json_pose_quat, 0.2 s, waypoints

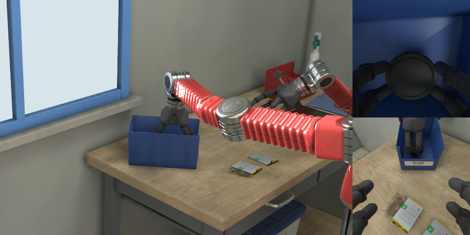R 489 -20 1075, 59 52 -62, 67 -74 0, 99, tips 18 -58 147, 18 58 147, -18 58 147, -18 -58 147. L 707 152 935, 4 -1 -100, -82 -57 -3, 58, tips 19 37 146, 18 -37 146, -18 -35 146, -18 35 146. Camera -465 1536 1773, 60 -71 -37, -75 -66 6
{"right": {"position": [0.489, -0.020, 1.075], "rotation": [0.154, -0.840, -0.323, -0.408], "gripper": 0.099, "thumb": [0.018, -0.058, 0.147], "index": [0.018, 0.058, 0.147], "middle": [-0.018, 0.058, 0.147], "ring": [-0.018, -0.058, 0.147]}, "left": {"position": [0.707, 0.152, 0.935], "rotation": [0.004, -0.887, 0.461, -0.020], "gripper": 0.058, "thumb": [0.019, 0.037, 0.146], "index": [0.018, -0.037, 0.146], "middle": [-0.018, -0.035, 0.146], "ring": [-0.018, 0.035, 0.146]}}

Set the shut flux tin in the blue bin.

{"right": {"position": [0.489, -0.020, 1.076], "gripper": 0.100, "ring": [-0.018, -0.059, 0.146]}, "left": {"position": [0.707, 0.152, 0.917], "rotation": [0.005, -0.887, 0.461, -0.019], "gripper": 0.043, "thumb": [0.018, 0.003, 0.134], "index": [0.021, 0.012, 0.124], "middle": [-0.015, 0.013, 0.125], "ring": [-0.015, -0.012, 0.126]}}
